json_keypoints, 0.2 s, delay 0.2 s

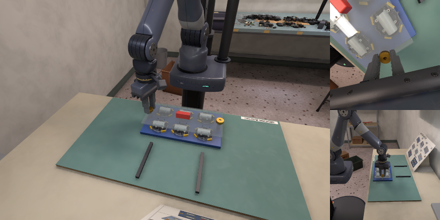R 464 -97 70, 0 1 -100, 94 -33 0, 23. Base. Camera 938 105 476, -74 -22 -63, -27 96 -3
{"arm": {"points": [463.8, -97.4, 190.0, 443.9, -89.4, 70.0, 484.8, -103.7, 70.1]}, "base": [0.0, 0.0, 0.000]}

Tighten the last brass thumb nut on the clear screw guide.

{"arm": {"points": [463.9, -98.9, 190.5, 459.2, -83.1, 70.5, 470.1, -113.6, 70.5]}, "base": [0.0, -0.1, 0.000]}
